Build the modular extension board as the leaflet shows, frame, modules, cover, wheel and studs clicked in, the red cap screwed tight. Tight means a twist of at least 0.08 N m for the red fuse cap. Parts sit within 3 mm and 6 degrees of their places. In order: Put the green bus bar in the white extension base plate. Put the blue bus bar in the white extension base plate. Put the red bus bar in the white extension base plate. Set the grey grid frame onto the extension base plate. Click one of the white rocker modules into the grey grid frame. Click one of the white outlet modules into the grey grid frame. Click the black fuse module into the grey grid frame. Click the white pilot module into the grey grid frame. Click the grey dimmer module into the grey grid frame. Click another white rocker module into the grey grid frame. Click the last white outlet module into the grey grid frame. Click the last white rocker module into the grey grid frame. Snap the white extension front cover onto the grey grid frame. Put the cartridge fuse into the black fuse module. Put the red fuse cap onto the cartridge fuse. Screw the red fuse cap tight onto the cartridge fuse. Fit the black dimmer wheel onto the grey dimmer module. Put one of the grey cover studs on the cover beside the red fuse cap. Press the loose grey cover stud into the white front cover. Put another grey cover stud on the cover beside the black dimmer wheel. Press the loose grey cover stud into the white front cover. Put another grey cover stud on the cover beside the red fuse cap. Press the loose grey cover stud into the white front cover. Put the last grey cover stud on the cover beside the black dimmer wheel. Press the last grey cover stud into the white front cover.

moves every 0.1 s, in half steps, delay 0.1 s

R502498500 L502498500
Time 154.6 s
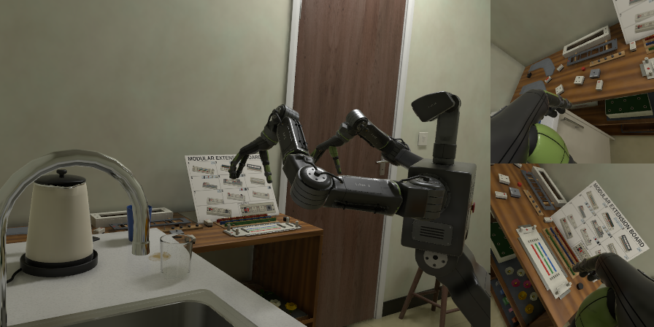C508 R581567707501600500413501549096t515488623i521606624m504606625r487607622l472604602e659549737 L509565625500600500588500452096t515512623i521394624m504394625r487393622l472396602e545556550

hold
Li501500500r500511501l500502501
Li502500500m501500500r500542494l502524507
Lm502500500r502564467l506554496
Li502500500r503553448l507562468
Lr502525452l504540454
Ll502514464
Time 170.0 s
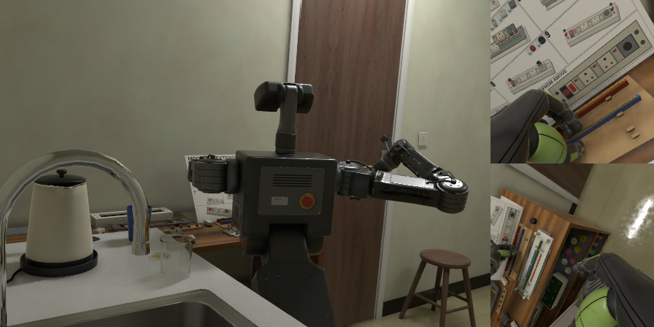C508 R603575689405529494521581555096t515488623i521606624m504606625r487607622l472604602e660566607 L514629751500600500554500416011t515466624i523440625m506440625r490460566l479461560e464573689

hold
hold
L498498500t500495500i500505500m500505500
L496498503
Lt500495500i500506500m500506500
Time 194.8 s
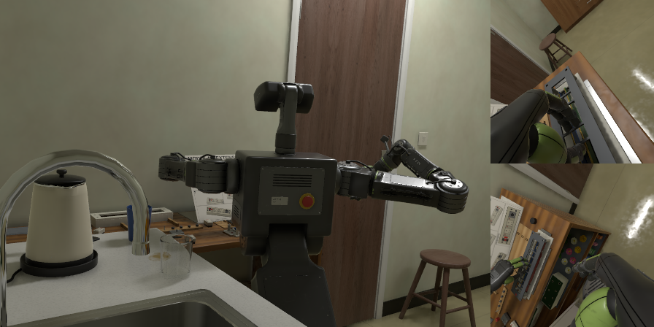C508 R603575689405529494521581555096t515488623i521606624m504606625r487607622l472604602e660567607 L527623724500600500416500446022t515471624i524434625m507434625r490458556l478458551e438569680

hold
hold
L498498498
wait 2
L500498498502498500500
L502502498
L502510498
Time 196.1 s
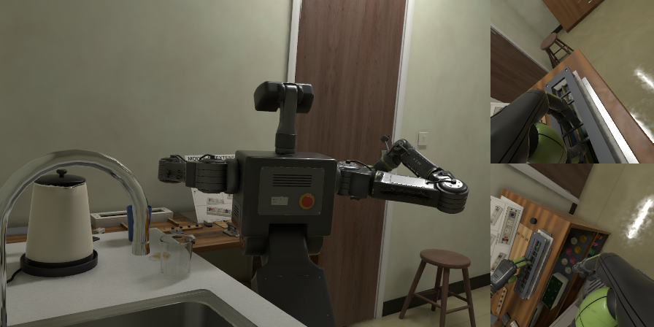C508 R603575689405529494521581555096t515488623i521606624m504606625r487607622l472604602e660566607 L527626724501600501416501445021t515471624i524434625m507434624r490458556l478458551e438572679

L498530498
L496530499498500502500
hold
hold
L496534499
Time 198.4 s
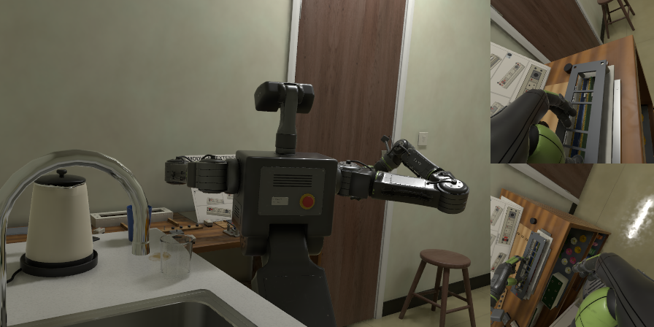C508 R603575689405529494521581555096t515488623i521606624m504606625r487607622l472604602e660567607 L528622723500600500463500407059t507489624i524409626m509420624r490459561l478459555e443573682

L498512500t504509499m498487499r500500502e507500503
L500518500t499492502m499507502r500500502l500500502
L500518498t499487503m501513503r500500502
L500518498t499491501m501514502r500500502
L499522496m501514502r500500502l501500501
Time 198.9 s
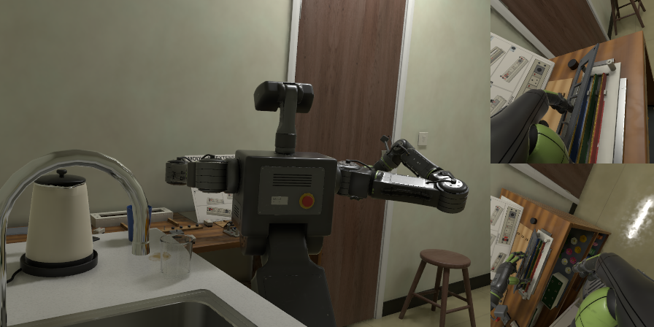C508 R603575689405529494521581555096t515488623i521606624m504606625r487607622l472604602e660566607 L527624724500600501467501405089t516505624i523405625m505395624r490459564l478461559e444573682

Lm501515502r500500502
Lm502515503
Lm502516503
Lm502517502
L498520490m502518502
L498524490m502519502
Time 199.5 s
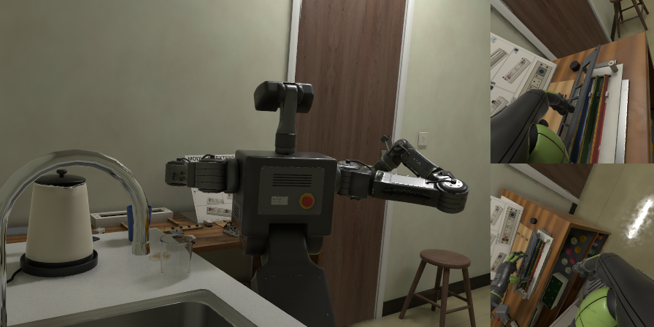C508 R603575689405529494521581555096t515488623i521606624m504606625r487607622l472604602e660566607 L527625725501600504468504405085t515502624i523405625m506399624r490459566l479461560e444574682

L496526491m501519502
L496528489m501520501
Lm501520501
L498528488489502504500m501521501
Lm501522501
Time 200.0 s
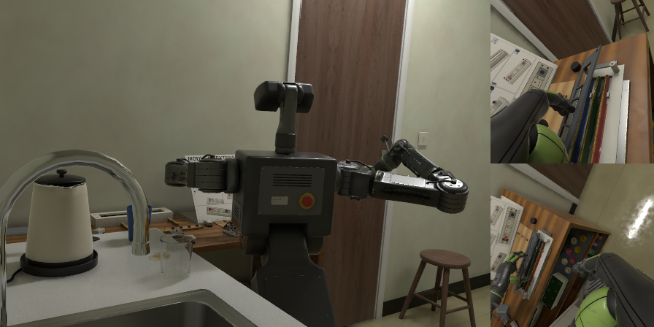C508 R603575689405529494521581555096t515488623i521606624m504606625r487607622l472604602e660566607 L527625726502600506468506405084t515502624i523405625m506401625r490459566l479461560e444575682

hold
L497530486m501523501
L497534486
Lm501523501
Lm501524501
hold
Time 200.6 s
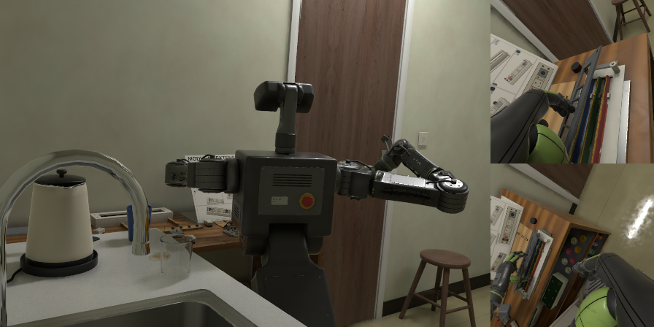C508 R603575689405529494521581555096t515488623i521606624m504606625r487607622l472604602e660566607 L528625726501600507468507406083t515502624i523405625m506402625r490459566l479461560e444575682

Lm501525501
hold
L495526485
L495518485m501525500
L497512486m501526500
L497506486m501526499
L499498486m501522498
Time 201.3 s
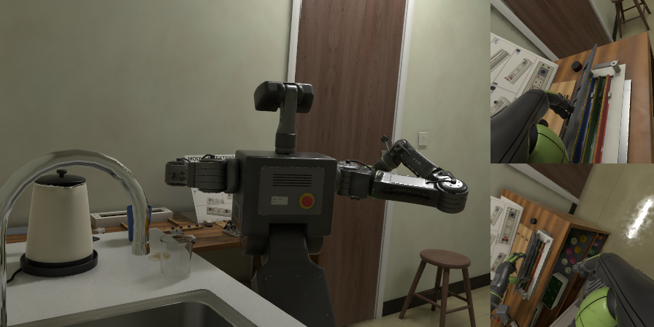C508 R603575689405529494521581555096t515488623i521606624m504606625r487607622l472604602e660566607 L527624726501600505468505405081t515502624i523405625m506407627r490459566l479461560e444574682

L501494486
L503490485m501517497
L499480496m500489500
L498474498m500480501
L498472500m499480501e503480504
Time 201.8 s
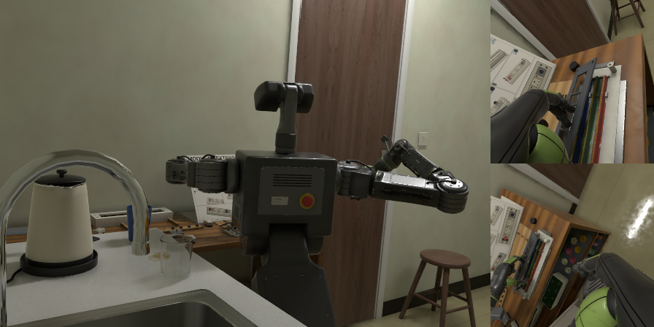C508 R603575689405529494521581555096t515488623i521606624m504606625r487607622l472604602e660566607 L527621724500600501467501406074t515502624i523405625m507421625r490459566l479461560e444573682

L498472500e503478504
L498472500e500482502
L498482498e502490502
hold
L498500498
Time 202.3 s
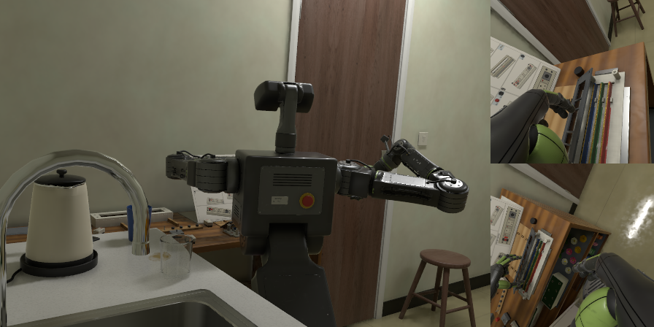C508 R603575689405529494521581555096t515488623i521606624m504606625r487607622l472604602e660566607 L527615724500600500467500406082t515502624i523405625m506405625r490459566l479461560e444568683

hold
hold
L493498507497510493500t500491501i500506500m500506500
L486498515493522485500t500485501i500512500m500512500
L476498525487534476500i500512500m500512500
L472500534482542469500t500489500i500512500m500512500
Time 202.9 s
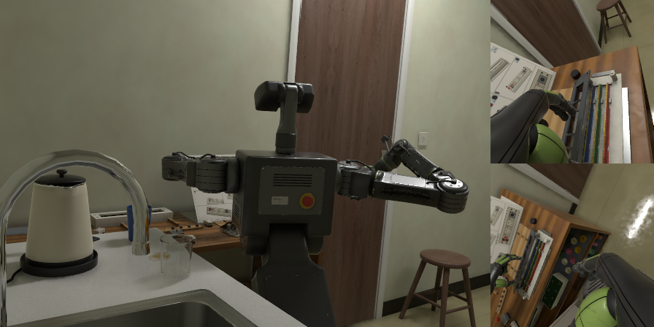C508 R603575689405529494521581555096t515488623i521606624m504606625r487607622l472604602e660566607 L526615726507600496457499410064t515492625i523413625m506413625r490459566l479461560e441569681

L469506542477548466500t500491500i500510500m500510500
L472516544473548466500i500505500m500505500
L474524544474546470500t500498500i500504500m500504500
L478526537477542476500t500502500i500501500m500501500
L484520525483532483500t500495499i500504500m500505499r500500499l500500499
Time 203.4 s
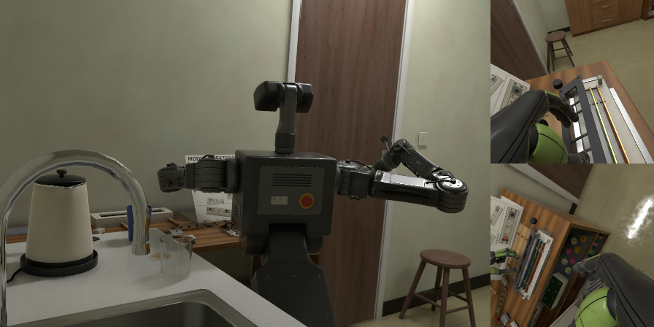C508 R603575689405529494521581555096t515488623i521606624m504606625r487607622l472604602e660566607 L519619736527591467424499435043t515482625i523424625m506424626r490459566l479461560e439579678

L488514514488520488500t500500499i501500500m500501500r500501500l500501500
L493506505493510495500t500491499i500504500m500504499r500500499l500500499
Lt500501500i500499500m500499500r500500501l500500501
hold
hold
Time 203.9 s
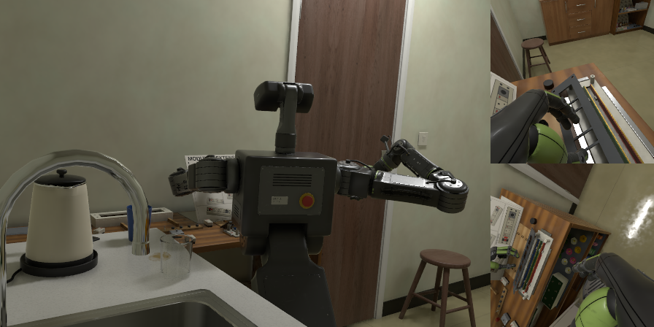C508 R603575689405529494521581555096t515488623i521606624m504606625r487607622l472604602e660566607 L518621738528585456416500446036t515478624i524427625m506427625r490460566l478461560e449583682

L501508494
L502516489
L504518487
L506516489502500500500
L506518489
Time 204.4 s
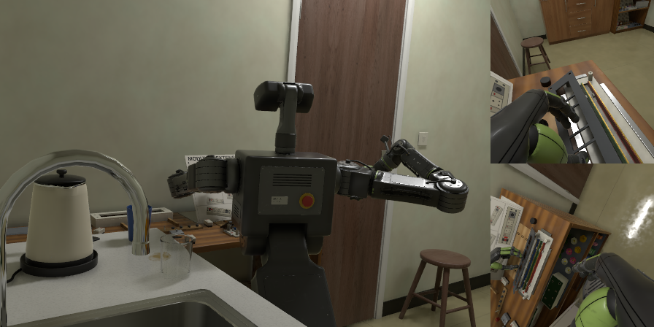C508 R603575689405529494521581555096t515488623i521606624m504606625r487607622l472604602e660566607 L518625736528586457416500446040t515481624i524425625m506426625r490460566l478461560e448584681

L504516489
L501508494500498500500
hold
hold
Lt500494500i500506500m500505500
Lt500488500i500512500m500511500
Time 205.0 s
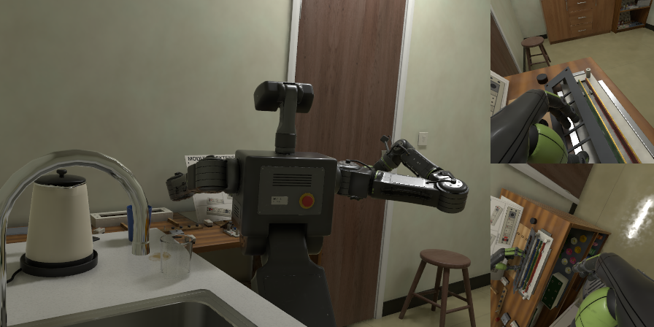C508 R603575689405529494521581555096t515488623i521606624m504606625r487607622l472604602e660566607 L519628735528586457417500445040t515481624i524425625m506426625r490460566l478461560e447587680

Li500512500m500511500
Lt500497500i500502500m500501500l501500499
Lt501490497i499503498m500502498r500500498l501500498
Lt502478493i498507497m500507496r500500497l501500497
L500496498t502474490i498512496m500511495
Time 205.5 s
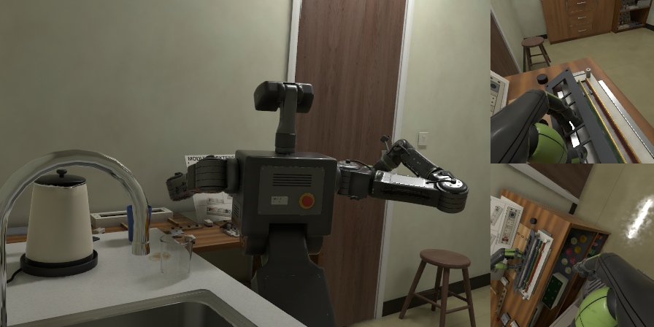C508 R603575689405529494521581555096t515488623i521606624m504606625r487607622l472604602e660566607 L519628735528586457417500445025t515473624i524433626m506433625r490460566l479461559e447587680

L499476496502500502500t502477491m500512495r500500497l501500497
L501454494507500505500t502476491i499515496m499514495r500500497
L512452477523500516500l501500497
L524464457542500527500r500500497e458450494
L532480445551502531500t503475491l500500498
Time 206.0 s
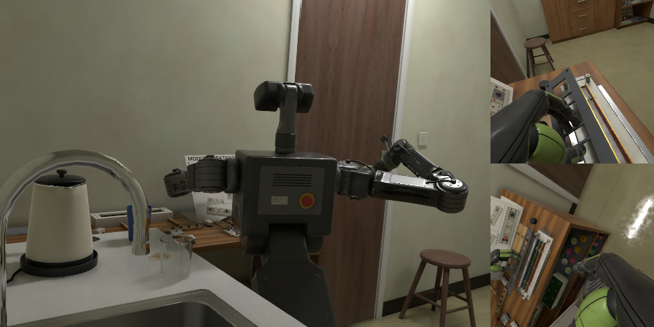C508 R603575689405529494521581555096t515488623i521606624m504606625r487607622l472604602e660566607 L520621733523590464417499445022t515471624i524434625m506434625r490460561l479461555e443582680

L531494447550502529500
L522512463537502522500r500499497l500499498
L512522479521500512500
L504518491509500504500
Lr500499499l500499499
